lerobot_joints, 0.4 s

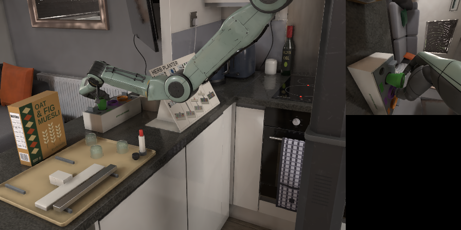R joints -6 38 63 -42 -58 -13, 844 -77 139, 11 -76 -64, 99 16 -2, 32, tips 20 21 149, 19 88 150, 8 54 76, -13 52 67. Torso joints 773. Base. Camera -173 976 603, 48 -80 -37, -86 -50 -4
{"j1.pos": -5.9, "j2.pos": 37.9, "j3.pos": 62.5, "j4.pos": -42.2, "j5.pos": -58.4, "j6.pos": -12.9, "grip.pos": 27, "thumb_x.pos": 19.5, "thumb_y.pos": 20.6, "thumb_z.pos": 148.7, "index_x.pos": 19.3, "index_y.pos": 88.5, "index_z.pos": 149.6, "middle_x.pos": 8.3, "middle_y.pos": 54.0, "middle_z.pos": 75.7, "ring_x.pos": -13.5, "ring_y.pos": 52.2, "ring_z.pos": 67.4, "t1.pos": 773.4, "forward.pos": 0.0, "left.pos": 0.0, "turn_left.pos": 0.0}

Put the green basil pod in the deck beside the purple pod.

{"j1.pos": -5.9, "j2.pos": 37.7, "j3.pos": 60.3, "j4.pos": -43.2, "j5.pos": -56.6, "j6.pos": -11.1, "grip.pos": 14, "thumb_x.pos": 19.7, "thumb_y.pos": 31.3, "thumb_z.pos": 147.7, "index_x.pos": 20.6, "index_y.pos": 78.2, "index_z.pos": 147.9, "middle_x.pos": 8.4, "middle_y.pos": 53.2, "middle_z.pos": 76.3, "ring_x.pos": -13.5, "ring_y.pos": 52.3, "ring_z.pos": 67.4, "t1.pos": 773.4, "forward.pos": 0.1, "left.pos": 0.0, "turn_left.pos": 0.0}
